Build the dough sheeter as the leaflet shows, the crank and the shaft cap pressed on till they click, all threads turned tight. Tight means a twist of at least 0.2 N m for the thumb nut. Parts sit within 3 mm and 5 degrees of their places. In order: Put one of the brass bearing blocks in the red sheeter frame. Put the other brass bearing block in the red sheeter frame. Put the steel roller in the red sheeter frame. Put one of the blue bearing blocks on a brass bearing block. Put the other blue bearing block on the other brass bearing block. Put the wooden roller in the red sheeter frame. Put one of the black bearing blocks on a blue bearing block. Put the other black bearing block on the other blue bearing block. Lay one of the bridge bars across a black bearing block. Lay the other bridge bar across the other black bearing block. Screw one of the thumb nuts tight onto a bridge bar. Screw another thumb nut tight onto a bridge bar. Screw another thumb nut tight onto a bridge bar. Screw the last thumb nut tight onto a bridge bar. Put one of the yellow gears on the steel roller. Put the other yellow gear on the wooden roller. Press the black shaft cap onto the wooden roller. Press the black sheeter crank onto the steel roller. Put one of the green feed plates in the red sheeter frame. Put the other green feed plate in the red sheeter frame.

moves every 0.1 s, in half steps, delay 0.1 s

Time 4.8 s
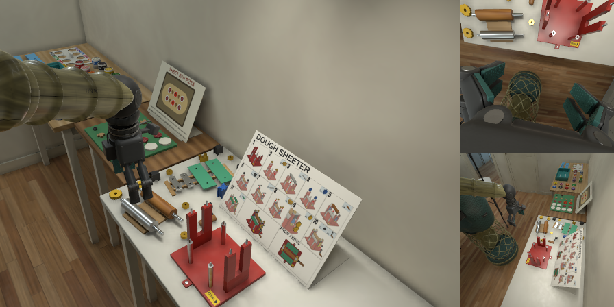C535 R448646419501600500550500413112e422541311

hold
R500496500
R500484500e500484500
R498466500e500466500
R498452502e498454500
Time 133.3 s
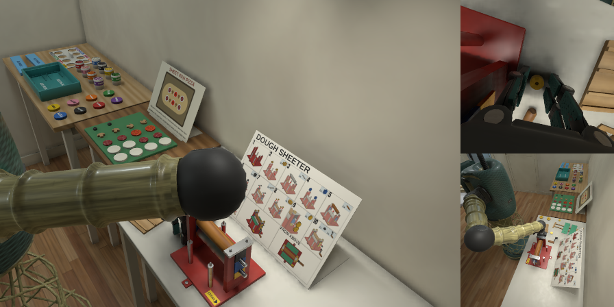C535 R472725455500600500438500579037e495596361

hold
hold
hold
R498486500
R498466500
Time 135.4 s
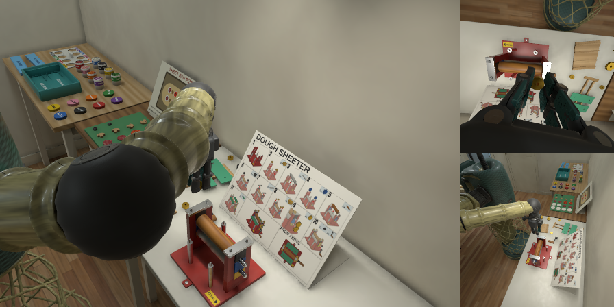C535 R489655432500600500459500591020e471569314

R558526421500516498500e481542435
R556546425498516498500e487548441
R550562431498514498500
R545568438498512500500
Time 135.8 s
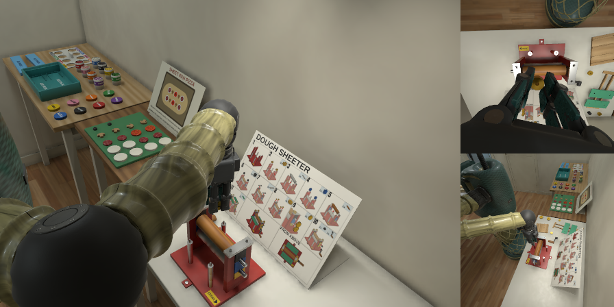C535 R499659417500600500468500595020e468576304

R532570456
R522566469
R511550487500500498500e505526490
R502530496
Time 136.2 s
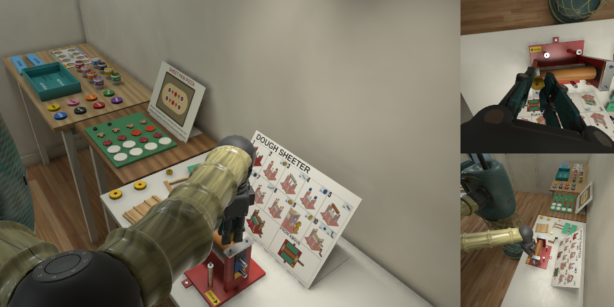C535 R507674406499600500473500596020e468583298

R498514500
R498504502
hold
R500500502
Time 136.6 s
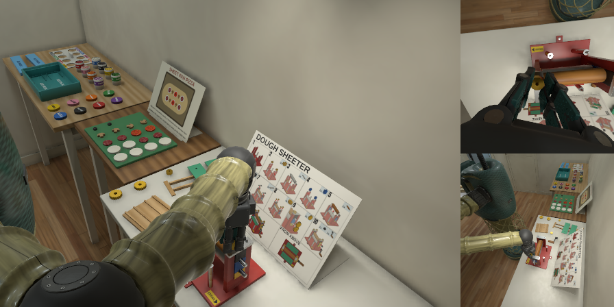C535 R507679405500600500473500596020e468586297

hold
hold
R498504500
R496510500
R496514500
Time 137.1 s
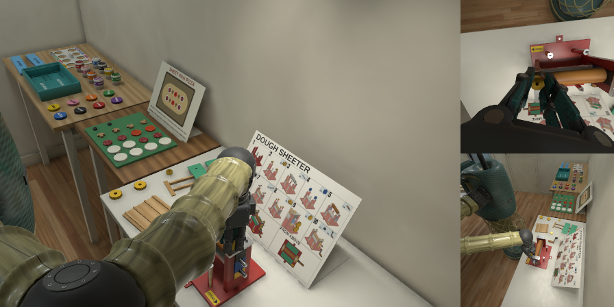C535 R508679405500600500473500596020e468586298

R498512500
R500508502
R500502502
hold
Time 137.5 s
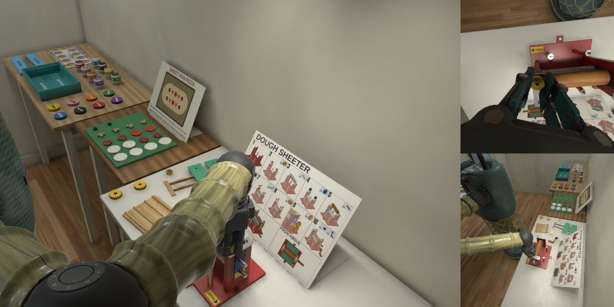C535 R507682405500600500473500596020e469586298

hold
R500500502500542498500
R500500502500584498500e500492504
R500502502500602500500
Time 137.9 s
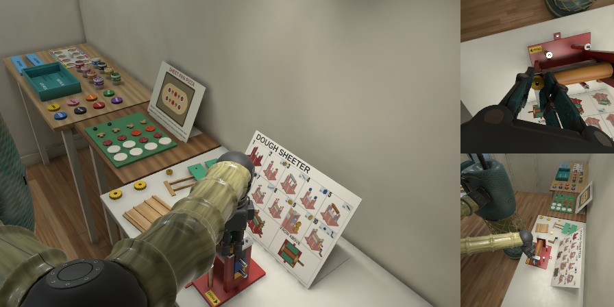C535 R507682405501600500493500600020e469586298

R500500500500604500500e498490502
R500500500500604500500
R500502500500602500500e500488508
R500502502500602500500
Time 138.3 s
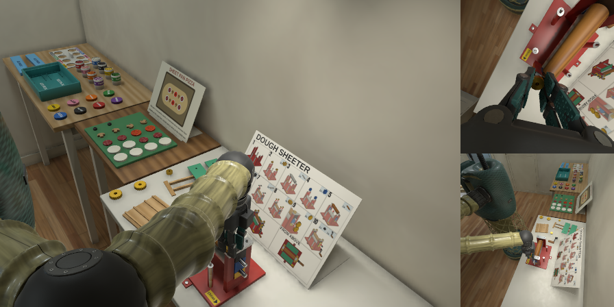C535 R507682405501600500571500571020e468583299

R500502502500604500500e500488506
R500502502500604500500
R500500500500602500500e498488506
R500500500500602500500
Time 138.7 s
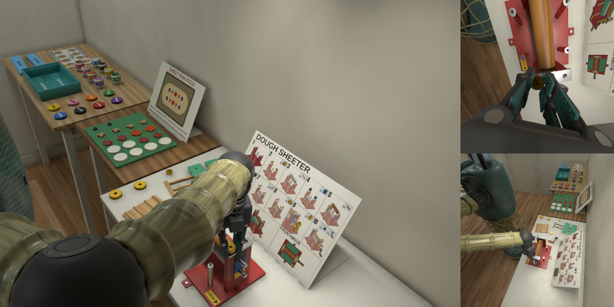C535 R507682405501600500599499511020e468580301

R498500500500602500500e498486506
R498502502500602500500e497470516
R498502502500602500500e490422544
R498502502500606500500e487410555
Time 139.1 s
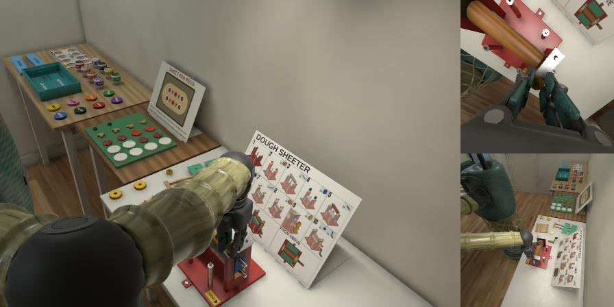C535 R507682405501600500580499440020e468576303

R498502502500608500500
R498502502500608500500e492456534
R498502502500608500500
R498502502500606500500e492462530
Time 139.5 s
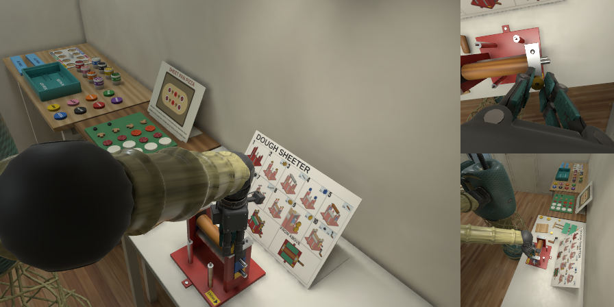C535 R507682405501600500513500401020e465561312

R498502502500608500500
R498502502500612502500e492460540
R498502502500564502510
R498502502500474500508
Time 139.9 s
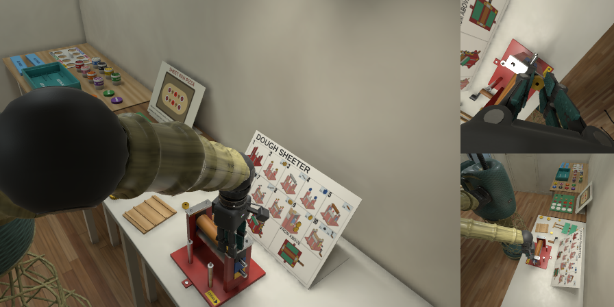C535 R507682405501600500440500420021e463552320

R498500500500412500500e510536466
R500498498500392500500
R502500500500392500500e510542464
R500500502500392500500
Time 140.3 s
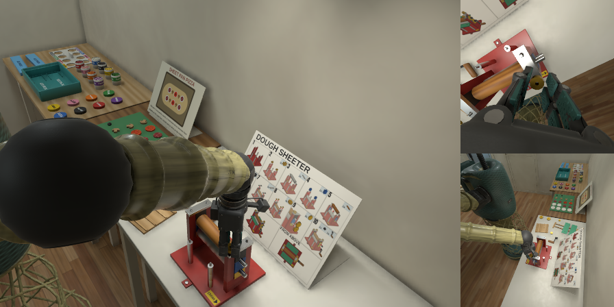C535 R507682405501600500496500400028e465557315

R498498502500392500500e505538472
R498498502500394500500
R500500500500392500500e507534476
R500500500500394500500
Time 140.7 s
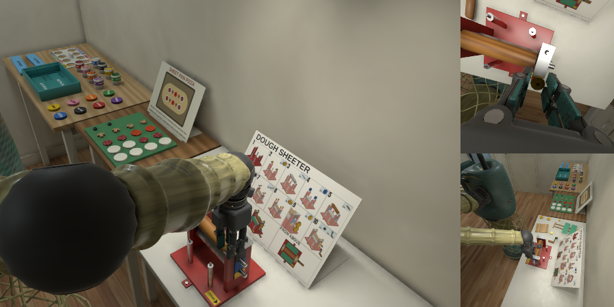C535 R507682405500600500569500428028e466565309

R500500502500394500500e505530480
R498500502500392498500
R498500502500392500500e503526484
R500498500500394500500
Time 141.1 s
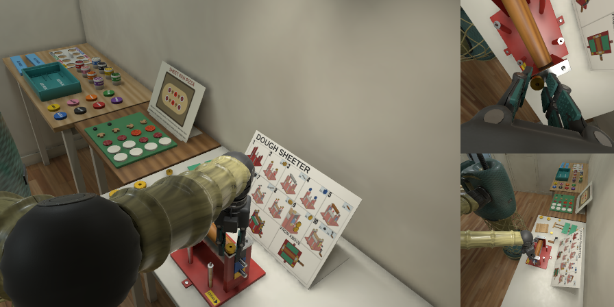C535 R507682405501600500600499499028e467571305

R500498500500394500500e503524486
R500500502500394500500
R498502502500398500500e505522490
R500498502500398498500
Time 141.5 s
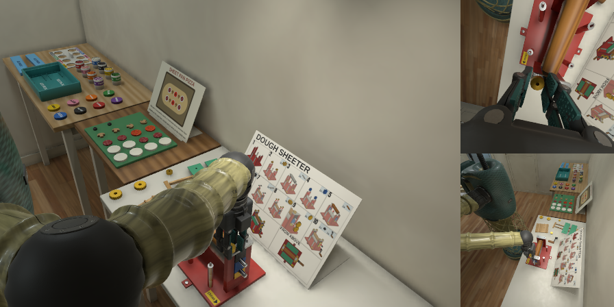C535 R507682405500600500571500570028e468576303

R498498500500398500500e501518490
R498500500500396500500
R500500500500398500500e502518492
R500500502500428500487
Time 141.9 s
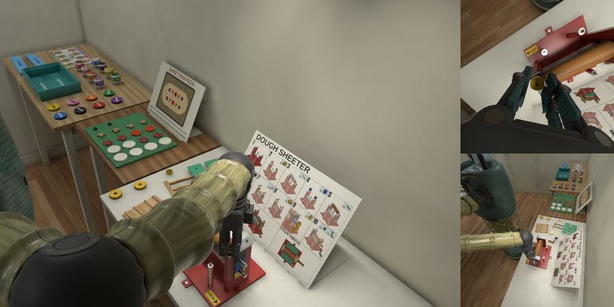C535 R507682405501600500504500600028e468580301

R500500502500508500500
R498500500500574500500e498490504
R498500502500600500500
R498500502500602500500e500486508
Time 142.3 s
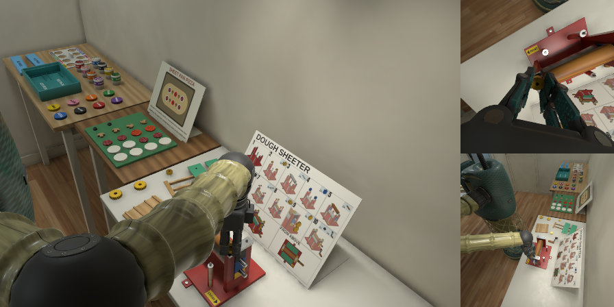C535 R507682405500600500518500598021e468580301

R498500502500602500500
R498500502500604500500e495460522
R498500502500604500500e487416551
R498500502500604500500
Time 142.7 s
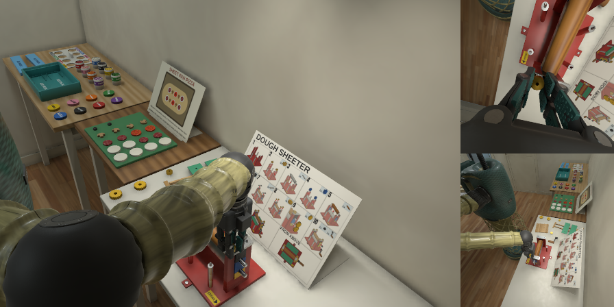C535 R507682405501600500581499558021e468575303

R498500502498606500500
R498500502498608500500
R498500502500608500500e494458534
R498500502500608500500
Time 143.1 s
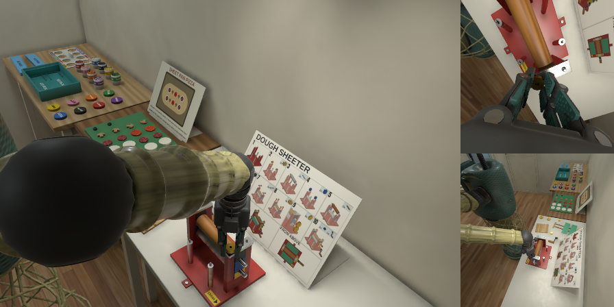C535 R507682405501600500599499483021e465560313

R498500502500608502500e492460536
R498500502500610502500e490460540
R498500502500610500500
R498500502500610500500e487452551
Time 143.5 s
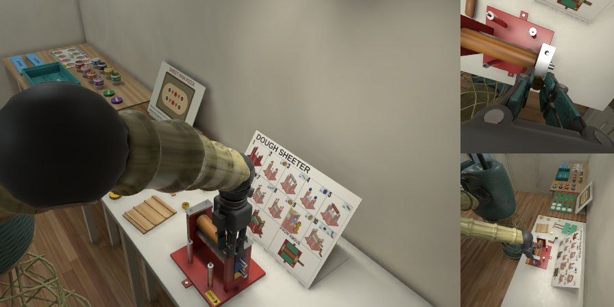C535 R507682405501600500556499417021e463552320

R498500502500612500500
R498500502500614500500e487452563
R498500502500614500500
R498502502500612502500e482452577
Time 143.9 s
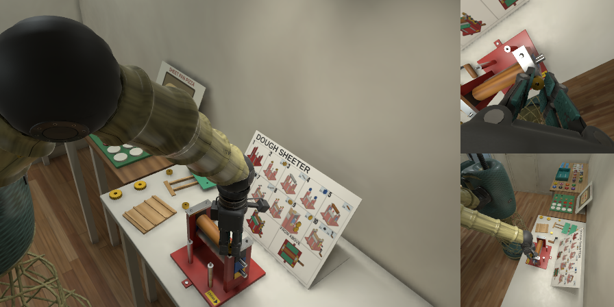C535 R507682405501600500476500403021e460541333

R498500502498592502500e484462567
R498500502498546500500
hold
R498500502500502500500
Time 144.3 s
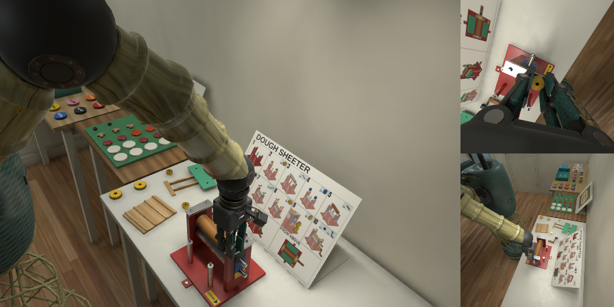C535 R507682405501600500430500428021e457533345

hold
hold
R498500502500452500510e512522461
R498500502500406500508
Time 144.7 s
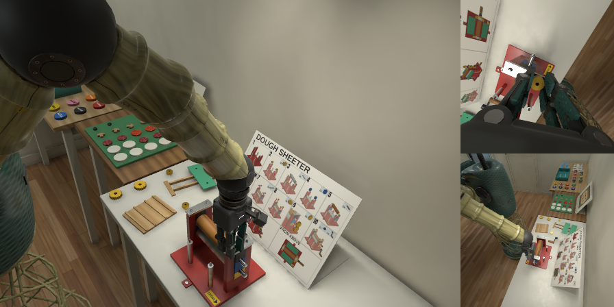C535 R507682405501600500433500426022e457533346

R500500498500388500500e520552421
R500500498500386500500
R500500502500388500500e518556431
R500498504500388500500
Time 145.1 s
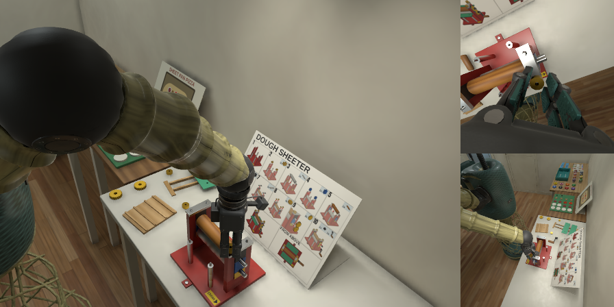C535 R507682405501600500509500400029e461542331

R500500502500388500500e515552445
R500500500500388500500
R498500500500388500500e510548456
R500498502500392500500
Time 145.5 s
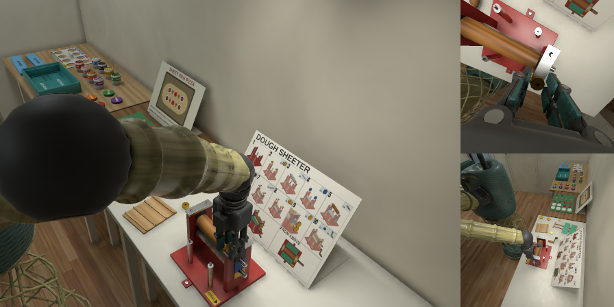C535 R507682405501600500580499440029e464553319

R498500502500394500500e508540466
R498500500500394500500
R500500500500394500500e507536472
R500500500500392500500
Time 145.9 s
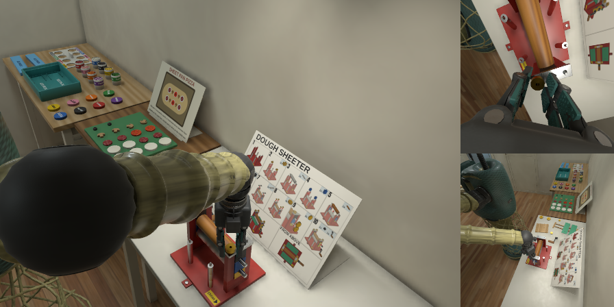C535 R507682405500600500599500514029e465562311

R500500502500392500500e505534478
R498498502500392500500
R498498502500392500500e505530480
R500498500500392498500
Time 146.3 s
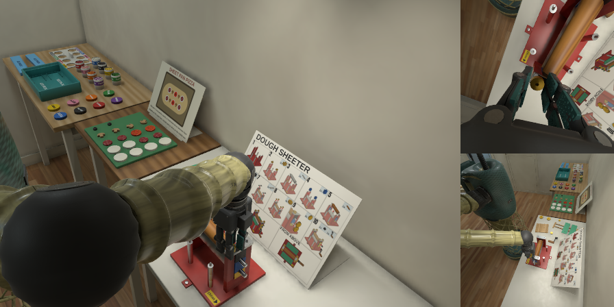C535 R507682406500600500550500586029e467570306

R500502500500394500500e505526486
R500500502500394500500
R500500502500434500486e498492504
R498500502500514500500e495462522
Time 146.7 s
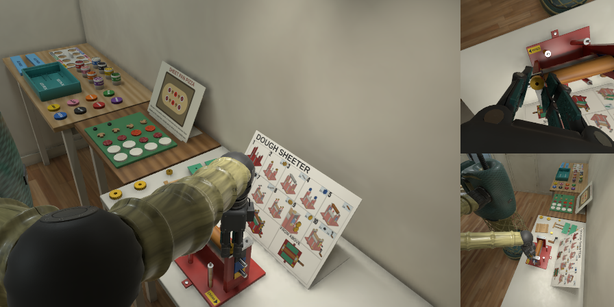C535 R507682405501600500487500599028e468574304

R498498502500580500500
R498498502500606500500
R498498502500608500500e493468522
R498498502500610500500
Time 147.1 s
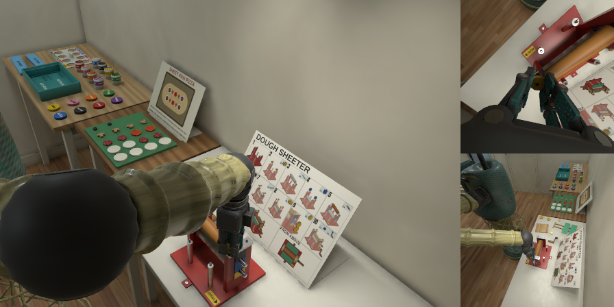C535 R507682405501600500541500591021e466566309

R498498502500608500500e493464524
R498498502500608500500e495466526
R498498502500608500500
R498498502500610500500e492458538
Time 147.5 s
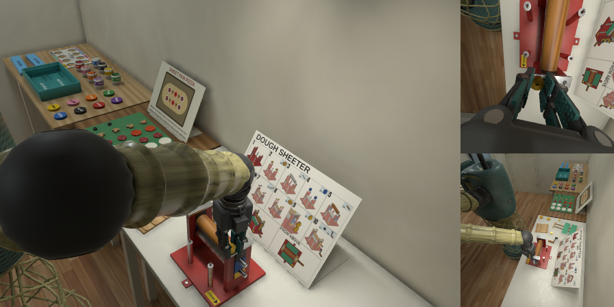C535 R507682405501600500594499535021e465559314

R498498502500612500500
R498498502500612500500e488454545
R498498502500612502500
R498498502500614502500e487452557
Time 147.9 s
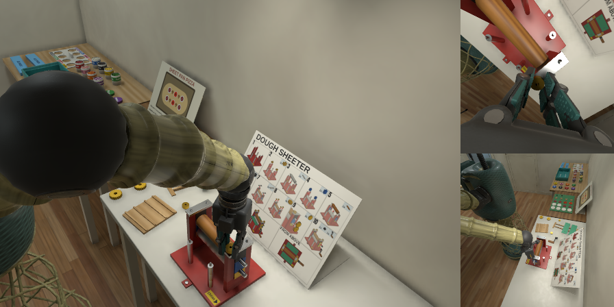C535 R507682405501600500589499454021e463550322

R498500502498612502500e487450563
R498500502498612500500
R498500502498612500500e482450577
R498500502498612500500
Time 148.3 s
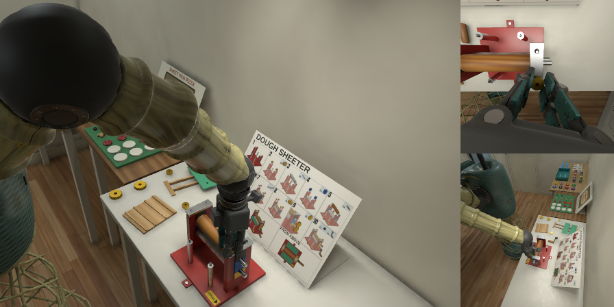C535 R507682405501600500526500403021e460539336

R498500502500612500500
R498500502500614500500e479458589
R498500502498598500510
R498500502498520500508
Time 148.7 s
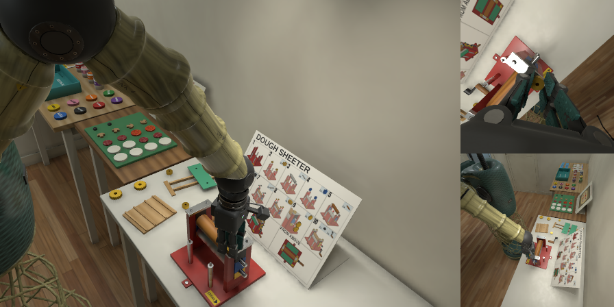C535 R507682405501600500446501416021e455530353

R498500502498436500500e513522449
R500500496500396502500
R500500494500386502500
R500500500500388500500e520546417
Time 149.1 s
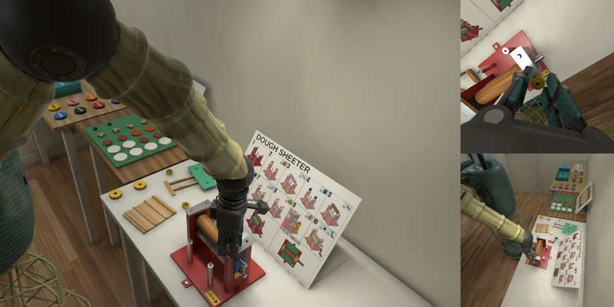C535 R507682405500600500488500401029e457532347

R498498506500388500500
R500498504500388500500e518552427
R500498500500388500500
R500500498500388500500e515554437
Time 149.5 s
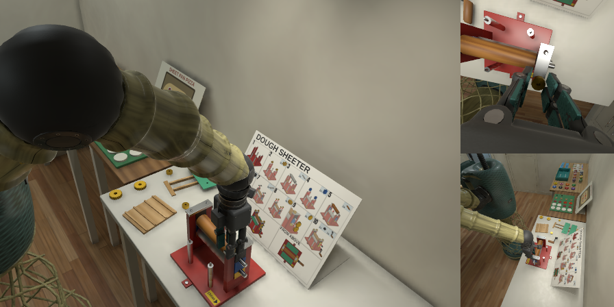C535 R507682406501600499566499425029e461543331

R500500502500388500500
R500500502500388500500e513550451
R498500502500390500500
R498500500500390500500e508544460
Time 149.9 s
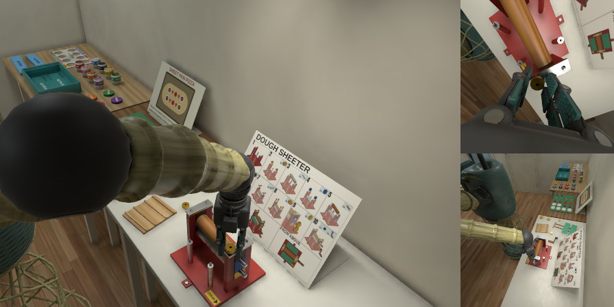C535 R507682405501600499600499498029e464553319

R500498500500392500500
R500500502500392500500e510542468
R500498502500392500500
R498500500500392500500
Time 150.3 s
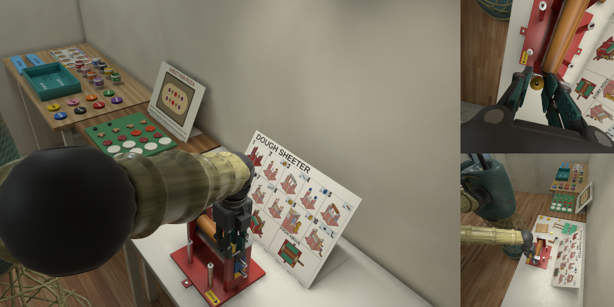C535 R507682405501600499564500577029e466564310

R500500502500392500500e505532476
R498500502500394500500
R500500500500394500500e503530478
R500498500500420500500
